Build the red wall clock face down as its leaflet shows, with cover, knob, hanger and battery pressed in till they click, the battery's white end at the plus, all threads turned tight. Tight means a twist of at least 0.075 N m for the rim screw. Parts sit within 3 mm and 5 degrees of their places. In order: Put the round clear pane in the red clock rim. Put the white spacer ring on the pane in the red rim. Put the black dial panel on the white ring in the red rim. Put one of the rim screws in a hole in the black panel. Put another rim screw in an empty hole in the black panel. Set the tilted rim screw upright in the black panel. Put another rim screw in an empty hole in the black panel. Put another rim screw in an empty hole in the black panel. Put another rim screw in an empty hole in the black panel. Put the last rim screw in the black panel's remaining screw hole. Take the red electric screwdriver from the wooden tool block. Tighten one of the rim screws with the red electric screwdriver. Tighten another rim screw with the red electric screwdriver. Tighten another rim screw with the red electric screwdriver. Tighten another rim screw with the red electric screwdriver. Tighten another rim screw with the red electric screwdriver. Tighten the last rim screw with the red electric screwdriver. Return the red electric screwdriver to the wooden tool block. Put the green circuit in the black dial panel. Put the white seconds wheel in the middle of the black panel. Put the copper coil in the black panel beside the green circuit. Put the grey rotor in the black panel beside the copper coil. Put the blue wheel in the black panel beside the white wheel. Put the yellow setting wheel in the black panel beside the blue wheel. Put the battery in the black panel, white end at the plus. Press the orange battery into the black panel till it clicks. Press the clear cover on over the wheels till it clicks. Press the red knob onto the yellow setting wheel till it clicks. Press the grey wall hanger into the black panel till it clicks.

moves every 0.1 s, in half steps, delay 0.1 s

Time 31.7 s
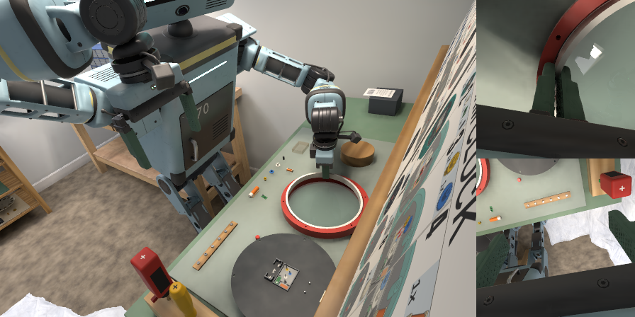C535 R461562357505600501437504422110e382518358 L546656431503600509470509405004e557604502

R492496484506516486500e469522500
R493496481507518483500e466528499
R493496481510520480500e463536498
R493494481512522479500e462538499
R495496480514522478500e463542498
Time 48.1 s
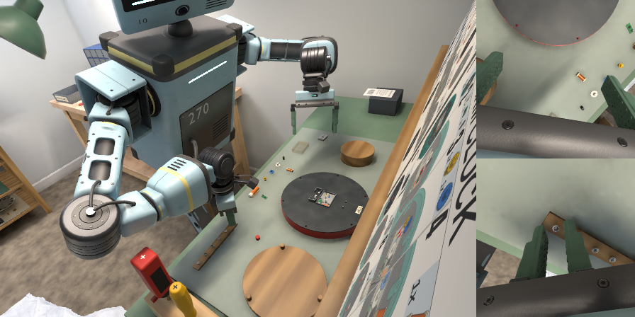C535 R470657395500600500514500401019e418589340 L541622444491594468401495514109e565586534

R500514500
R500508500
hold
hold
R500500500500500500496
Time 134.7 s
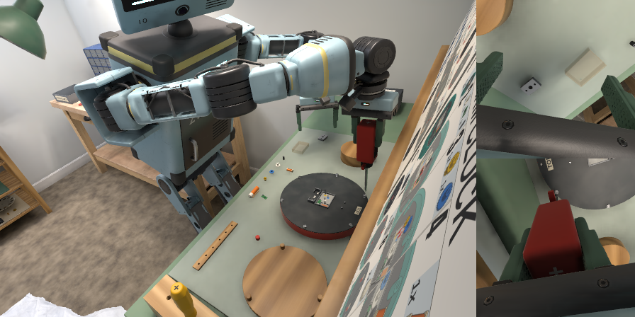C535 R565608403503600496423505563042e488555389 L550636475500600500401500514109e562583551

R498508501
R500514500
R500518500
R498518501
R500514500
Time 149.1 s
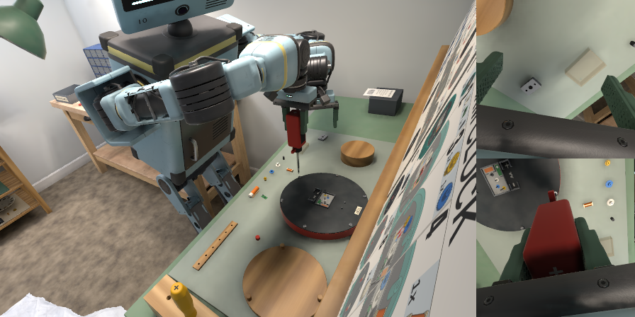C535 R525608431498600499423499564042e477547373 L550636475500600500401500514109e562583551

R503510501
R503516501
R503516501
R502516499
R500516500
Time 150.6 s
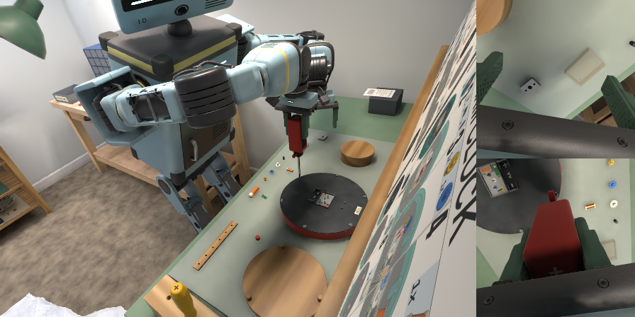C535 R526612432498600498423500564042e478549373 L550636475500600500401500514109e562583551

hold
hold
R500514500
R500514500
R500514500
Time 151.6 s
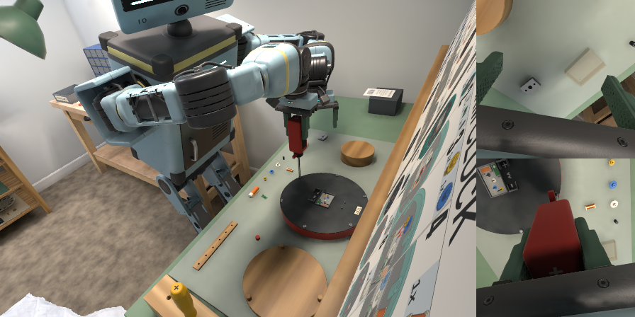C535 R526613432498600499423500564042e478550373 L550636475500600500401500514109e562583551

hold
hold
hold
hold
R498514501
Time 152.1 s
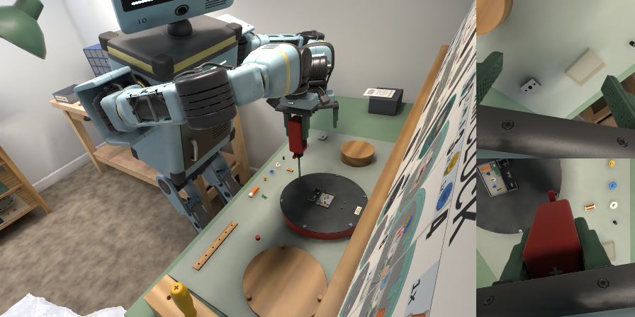C535 R526613431498600499421499562042e478550373 L550636475500600500401500514109e562583551

hold
hold
hold
R500516500
hold
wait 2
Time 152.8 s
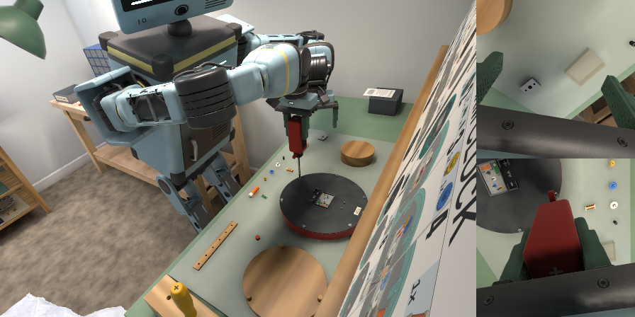C535 R526613432498600498422500562042e478550373 L550636475500600500401500514109e562583551

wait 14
R500516500502500499500
R500516500502496499500
R500516500502490499500
R500514500502488499500
R500512500502488499500
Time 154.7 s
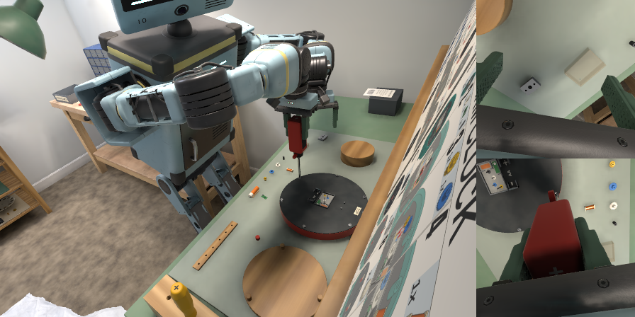C535 R526613432498600499420500560042e478550373 L550636475500600500401500514109e562583551

R501508502502488499500
R500502500502490499500
R499492498
R495484494
R482474477500502500500
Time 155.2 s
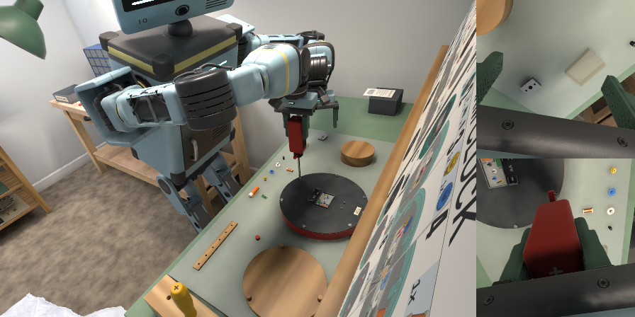C535 R526613431499600499415500553042e478550372 L550636475500600500401500514109e562583551

R468474458500506500500
R453480436500510500500
R443488423500512500500e433486435
R443496425500512500500e431490440
R449500436500512500500
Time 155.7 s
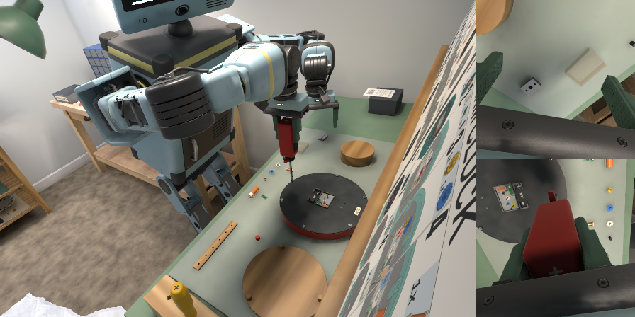C535 R517607418500600499419500558042e467547361 L550636475500600500401500514109e562583551

R465502457499508503500
R481504476499504503500
R494502492
R499500498
hold
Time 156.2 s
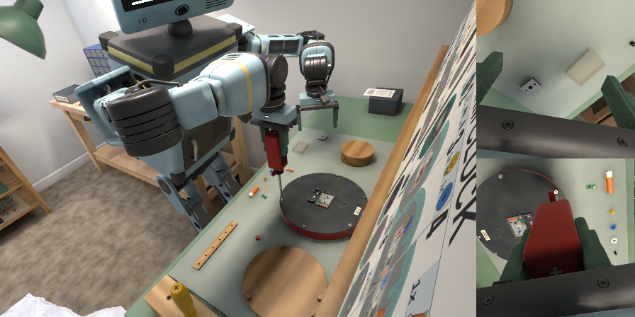C535 R508608408499600499423500563042e456547353 L550636475500600500401500514109e562583551

hold
R500504500
R500508500
R500514500
R498516501
R498518501
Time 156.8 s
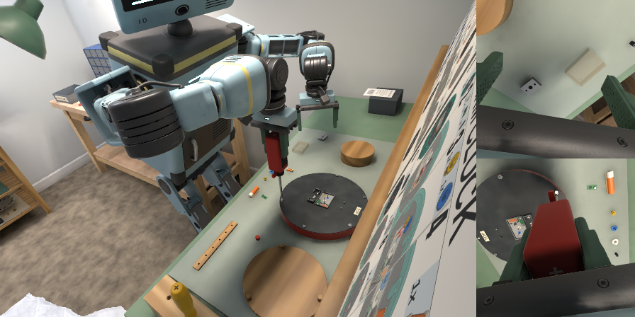C535 R509610408499600499423500563042e457548352 L550636475500600500401500514109e562583551

R500516500
R500512500
R500514500
hold
hold
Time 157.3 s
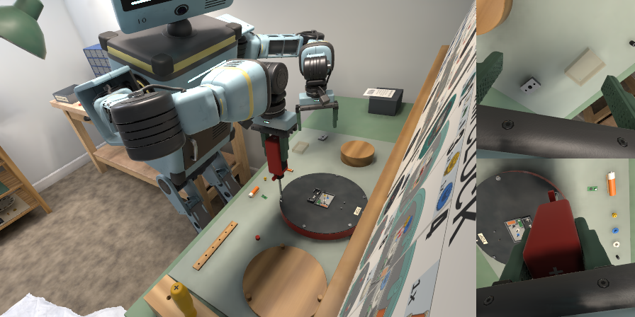C535 R508612408499600498423500563042e457549352 L550636475500600500401500514109e561583551

hold
hold
R500514500
hold
hold
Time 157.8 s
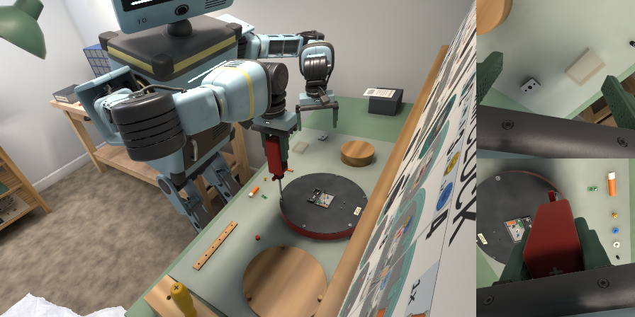C535 R508612408499600498423500563042e457549352 L550636475500600500401500514109e562583551

hold
hold
R500514500
hold
hold
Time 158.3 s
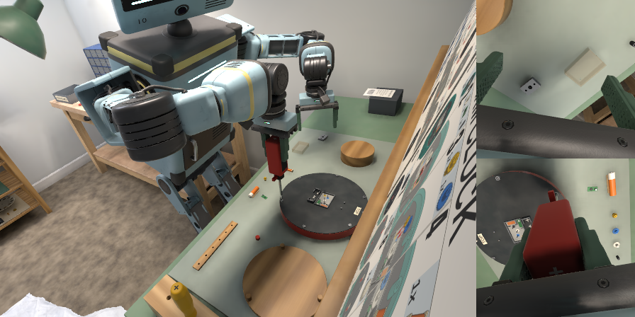C535 R508613408499600498423500563042e457549352 L550636475500600500401500514109e562583551

hold
hold
hold
R500512500
hold
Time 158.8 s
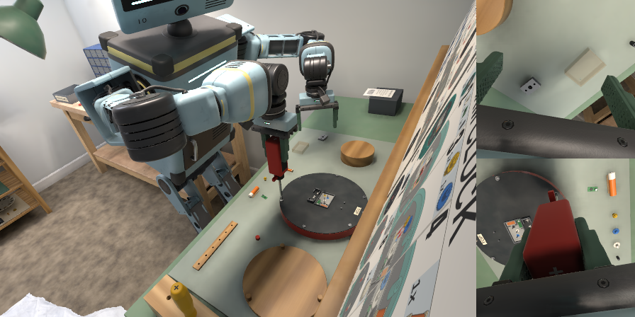C535 R508613408499600498423500563042e457549353 L550636475500600500401500514109e562583551

hold
R500512500
hold
hold
hold
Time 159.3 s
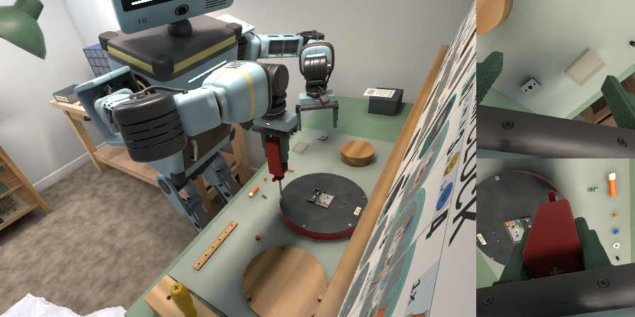C535 R508613408499600498422500563042e457550353 L550636475500600500401500514109e562583551

hold
R500512500
hold
R500514500
hold
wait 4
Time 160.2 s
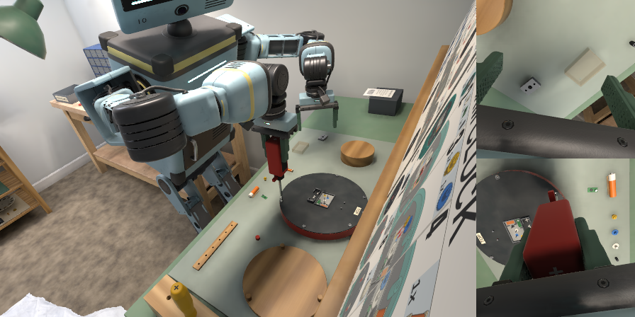C535 R508613408499600498422500562042e457550353 L550636475500600500401500514109e562583551

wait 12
R500514500502500499500
R500514500502496499500
R500514500502492499500
R500512500502488499500
R500510500502488499500
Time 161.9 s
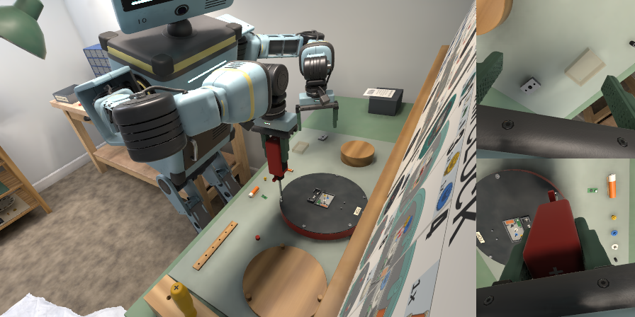C535 R508613408499600498420500560042e457550353 L550636475500600500401500514109e562583551

R500506500502488499500
R500500500502490499500
R499492498
R493476495
R484462486
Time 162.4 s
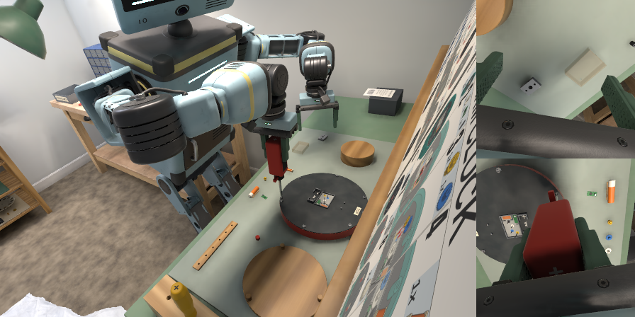C535 R508613408499600498415500553042e457550352 L550636475500600500401500514109e562583551

R469454468500502500500e455472480
R454452451500506500500e431474469
R438462437500508500500e413486463
R428478430501506502500e401498462
R424492426501506502500
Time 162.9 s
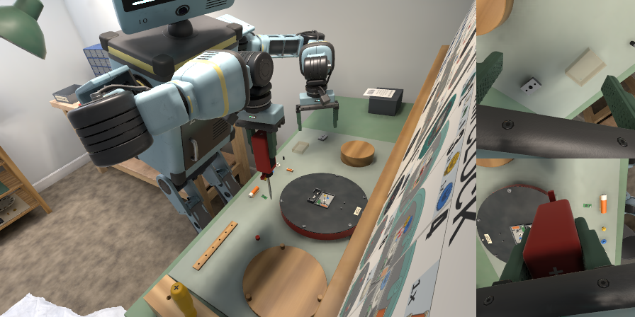C535 R498602398500600498417501556042e442545346 L550636475500600500401500514109e562583551

R423496424500508500500
R422498422500508500500
R422498422501506502500
R422500422501506502500
R422500422500508500500
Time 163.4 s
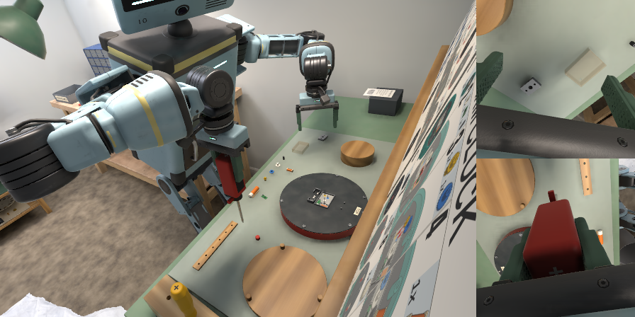C535 R478601377500600499421501561042e411550338 L550636475500600500401500514109e562583551

R423500424500508500500e387524515
R425498423498508501500
R424498422498506501500
R424500422501506502500
R424500422501508502500
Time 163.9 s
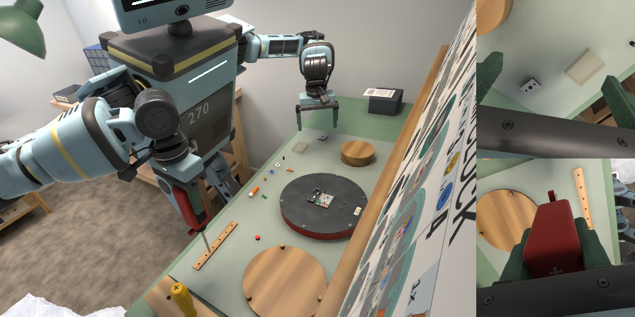C535 R457601356500600499425501566042e382558342 L550636475500600500401500514109e562583551

R425498423500508500500
R434500432500506500500
R446504444498506501500
R466506463
R484506481
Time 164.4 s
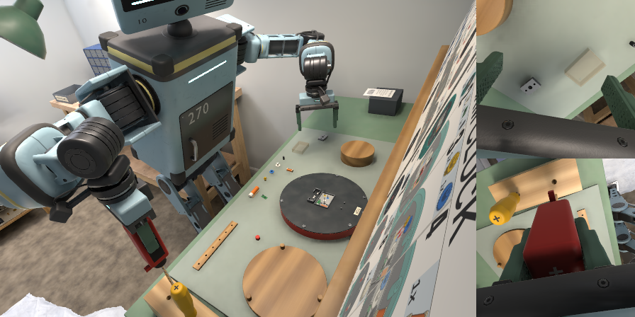C535 R438602337500600499429500571042e365565351 L550636475500600500401500514109e562583551

R495502494500500500500
hold
R500498500
hold
hold
R501502502
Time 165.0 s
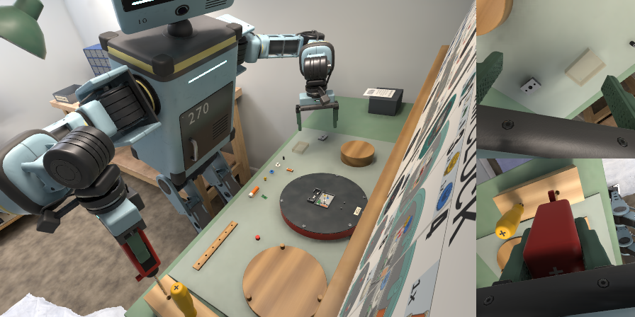C535 R436602334500600499430501571042e363566352 L550636475500600500401500514109e562583551

R501506502
R499512503
R499514503
R499516503
R501516502
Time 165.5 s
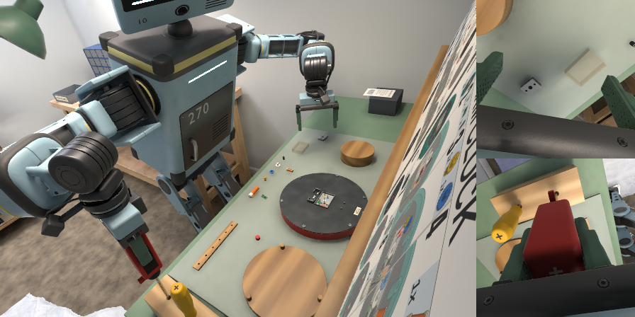C535 R436606335500600499430500571042e362566353 L550636475500600500401500514109e562583551

R500512500
R500506500
R500502500
hold
hold
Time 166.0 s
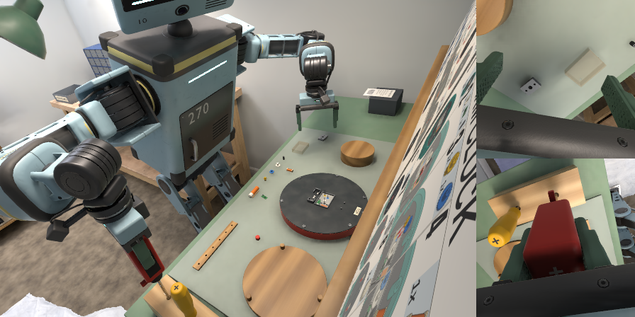C535 R436608335500600499430500571042e362567353 L550636475500600500401500514109e562583551

R500506500
R501516502
R499530503
R498540501
R498542501
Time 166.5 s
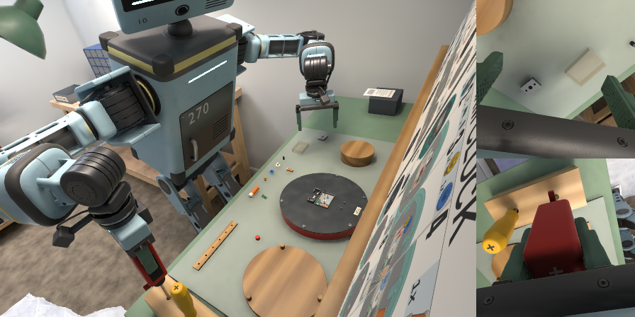C535 R436613335500600499430501571042e361567353 L550636475500600500401500514109e562583551

R500540500e499508503
R500530500e499508503
R501518502e501504502
R500504500
R500504500500500500528
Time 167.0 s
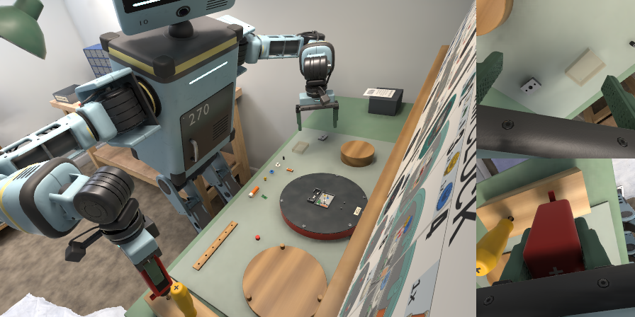C535 R436622335500600499430501571042e361568354 L550636475500600500401500514109e562584551

hold
hold
hold
hold
hold
R500494500 L488504490500504500460
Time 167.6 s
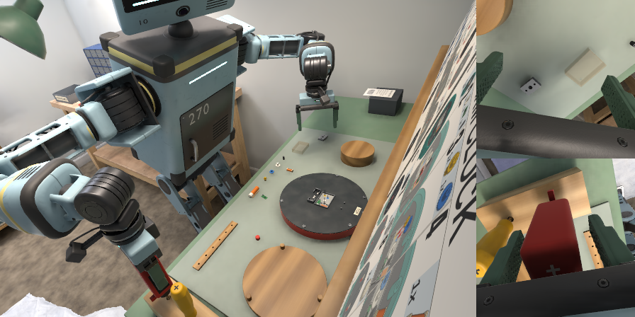C535 R436622335500600499430501571070e361568354 L550636475500600500401500514109e562584551

R500484500 L473508477500510500460
R500466500 L451512459500518500460
R500450500 L434516443500522500460
R502436499 L423518433500526500460
R504428500 L420516428500528500460e503528392
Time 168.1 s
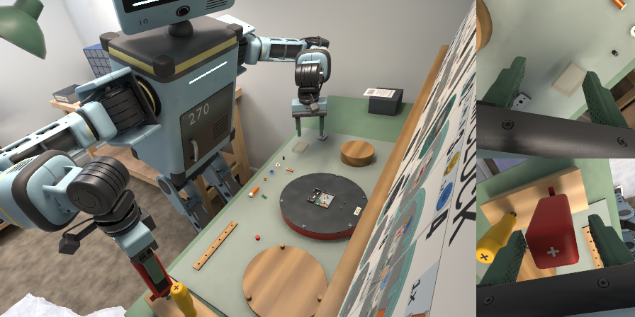C535 R436615335500600499430501571070e361568354 L540639467500600500403500526057e564588540

R518434509 L417516427500530500473e497524388
R534450519 L418514429500530500500
R553480530 L418516429500528500500
R562506536 L418514429500528500500
R553542530 L418518429500528500500
